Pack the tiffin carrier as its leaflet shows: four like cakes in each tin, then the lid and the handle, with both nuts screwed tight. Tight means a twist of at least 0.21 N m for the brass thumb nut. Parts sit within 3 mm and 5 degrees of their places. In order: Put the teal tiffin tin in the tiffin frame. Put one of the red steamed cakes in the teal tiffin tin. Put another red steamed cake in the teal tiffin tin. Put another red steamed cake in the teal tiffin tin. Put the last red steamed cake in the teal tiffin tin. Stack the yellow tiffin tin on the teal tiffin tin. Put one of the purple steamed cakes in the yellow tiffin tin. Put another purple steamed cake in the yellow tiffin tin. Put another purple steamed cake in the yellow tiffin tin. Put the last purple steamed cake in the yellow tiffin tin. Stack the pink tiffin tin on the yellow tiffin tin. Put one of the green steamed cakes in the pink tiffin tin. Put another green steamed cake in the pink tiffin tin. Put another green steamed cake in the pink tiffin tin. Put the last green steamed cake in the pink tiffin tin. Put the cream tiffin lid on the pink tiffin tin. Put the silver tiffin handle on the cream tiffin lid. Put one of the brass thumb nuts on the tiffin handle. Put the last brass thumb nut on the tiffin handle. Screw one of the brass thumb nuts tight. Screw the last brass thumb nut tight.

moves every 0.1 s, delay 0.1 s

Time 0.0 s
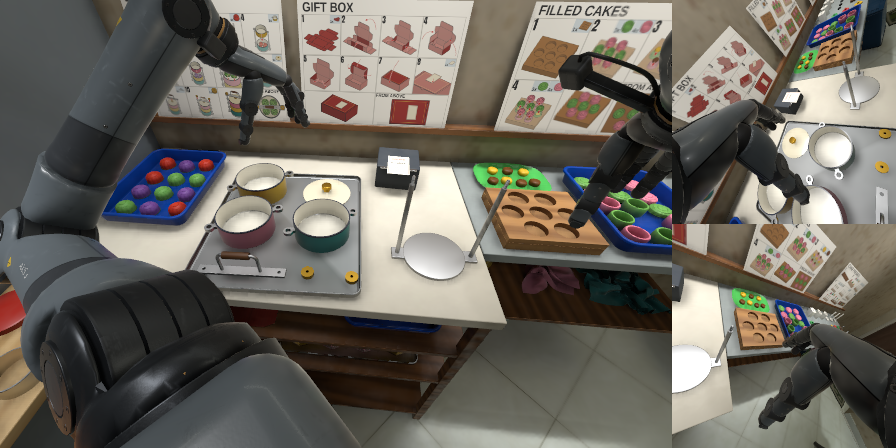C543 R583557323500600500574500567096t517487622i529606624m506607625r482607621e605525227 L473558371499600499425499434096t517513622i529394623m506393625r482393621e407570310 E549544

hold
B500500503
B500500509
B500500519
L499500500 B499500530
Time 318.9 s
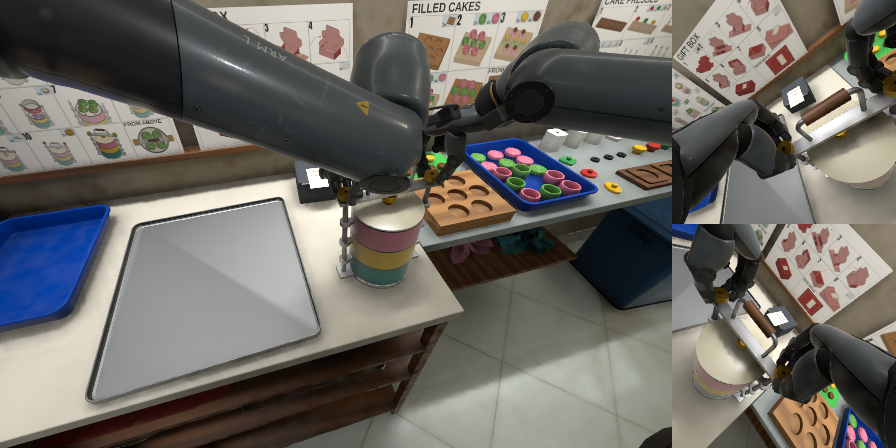C543 R542571358500600500448500585018t517530623i525564624m506566624r487540559e616523270 L504573344498600499524499403019t517470623i525435624m506434625r487460559e430497281 E493543

R499499501500548500500t502518495i499492498m500491497 L500499500500535499500t501486496i500505499m500508497
R500500501501551500500t502517495i499493498r500501499e484488523 L500499501500530499500t501487496r500499499
R500500501501551499500t502516495m500492497r500501499 L500499501500526499500i500504499m500507497r500498499
R500499501500546499500t502515495i500494498r500501499 L500499500500520499500t501488497i500503499m500506498
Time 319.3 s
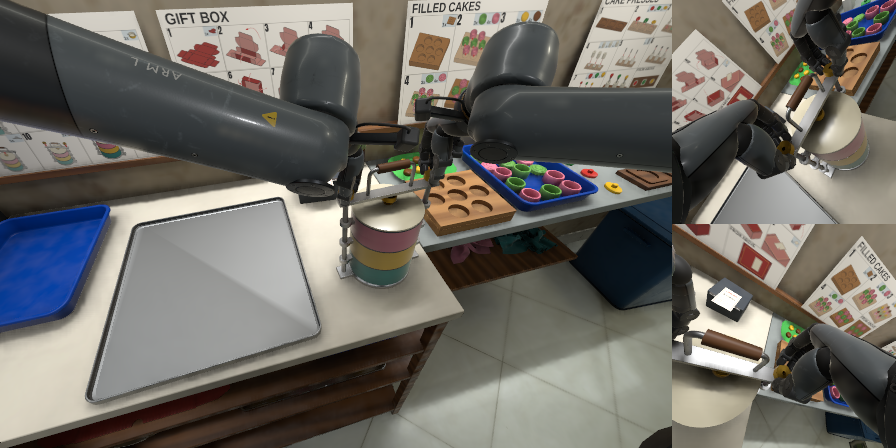C543 R542571358499600500508500600018t516530623i525564624m506566624r487541557e613520276 L504573344498600500477499403020t516471624i525435624m506435625r487459557e420501280 E493543

R501499501500537500500t502514496m500493497r500501499 L501499500500514499500
R501499500500521500500 L502499500500508500500t501487497i500504499m500507498
R501499500499507499500t502515496r500501500 L501499500t502486496
Rt503516495m500492497
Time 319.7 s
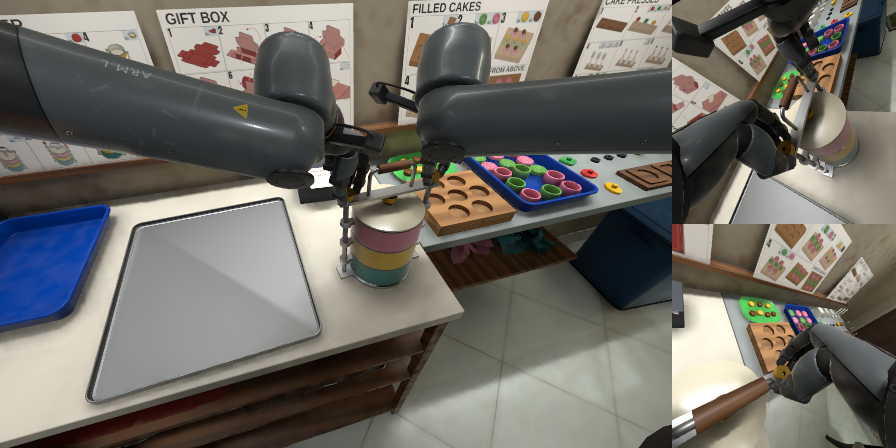C543 R542571358499600501557499582019t516530623i525564624m506566624r486542556e605517285 L504573344499600500455500411020t516471624i525435624m506435625r486457556e416504279 E493543

hold
Rt502512497i500495499m500494498 Lt501491498i500503499m500504498
R501499499500497500500t500503500i500499500m500498500 L501499501t500498500i500501500m500501500
R500500499500493500500t499499500i500501500m500501500 L501499501500497500500t500501500i500499500m500499500e504496499
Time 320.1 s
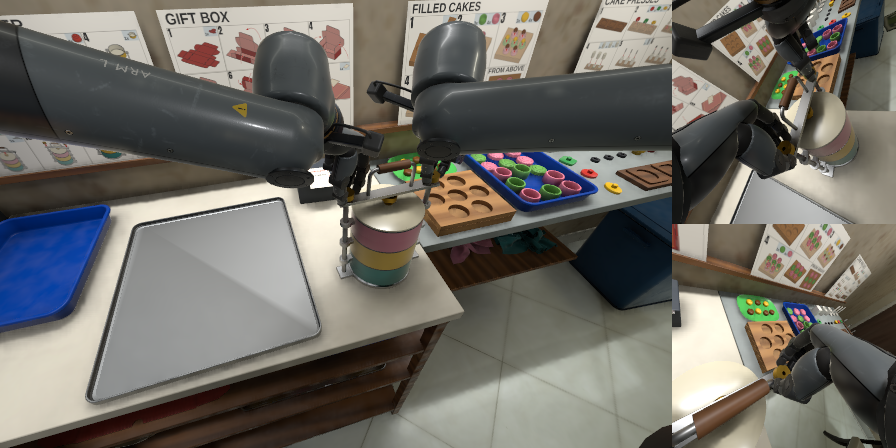C543 R542571359500600500557500582019t517529623i525564624m506566624r486543557e605517286 L504573344499600500455500411020t517471624i525435624m506435625r486457556e416504279 E493543

R500500500500483500500t499499500i500501500m500501500 L501499501500492500500t500501500i500498500e507494499
R501500499500472501500t500498500i500502500m500502500 L501500500500487500500t500501500i500497500m500498500
R501500499500460501500t500498500i500502500m500503500 L501500500500481500500t500501500i500497500m500497500
R501500499500452500500t500498500i500502500 L501500500499475500500t500502499i500497500m500496500
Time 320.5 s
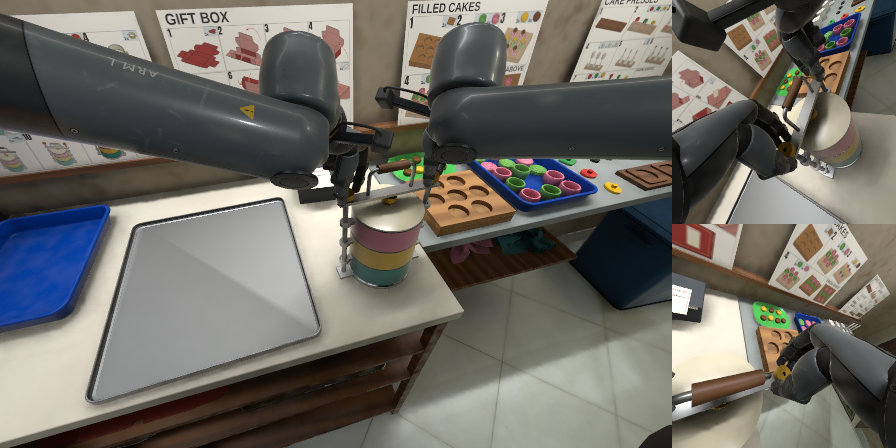C543 R542571358500600500528500596024t517527624i525566624m506568624r486543557e612520278 L504573344499600500468500405025t517474624i525432624m506433625r486457556e419501279 E493543

R501500499500449500500m500500499e516507473 L501500501499470500500t500503499i500499500r500501503e525489502
R501500499500450501500t500498500i500501500m500499500r500499503 L500500501500467500500r500501505
R501499499500455501500i500502500m500500501r500498506 L499501500500462501500t500501500r500501505
R500500500500461501500m500501501r500497507 L500500500500457501500r500501505e544492504
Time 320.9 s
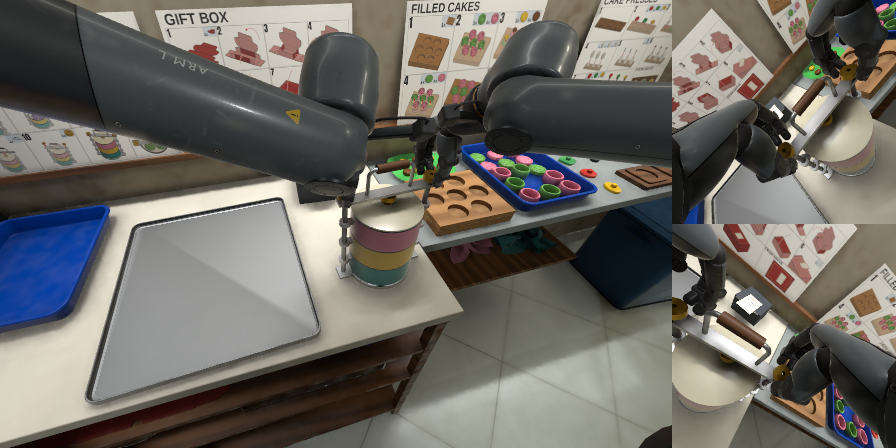C543 R542571358501600500463500593027t517525624i525568624m506569624r486543557e616522271 L504573345499600499508499400030t516476623i526431624m506430625r487458559e427498280 E493543

R500500501500466501500m500501500r500499506 L501500501500452501500i500499500r500501505
R500500500500470501500i500501500 L500500501500449501500r500501504
R501500500500474500500r500500502 L500501500500451501500e546508507
R500500500500478500500 L500501500500456501500
